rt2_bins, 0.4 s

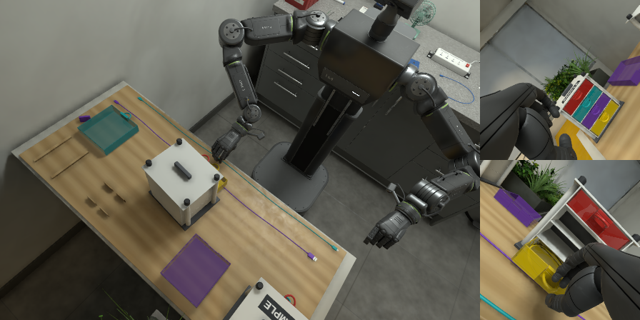R 578 -197 67, 41 -3 -91, 91 -3 41, 17, tips 13 25 104, 18 54 106, 3 54 105, -10 54 102, -23 56 91. L 603 331 257, 51 -3 -86, -81 31 -50, 15, tips 14 -20 90, 14 -59 92, 5 -36 62, -8 -34 55, -18 -33 50. Base. Camera 1056 99 1010, -47 -22 -85, -61 78 14

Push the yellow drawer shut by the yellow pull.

0 118 129 126 128 115 122 202 128 128 128 128 128 128 128 128 128 128 128 128 128 128 128 128 128 128 128 128 128 207 128 128 128 128 128 128 128 128 128 128 128 128 128 128 128 128 128 128
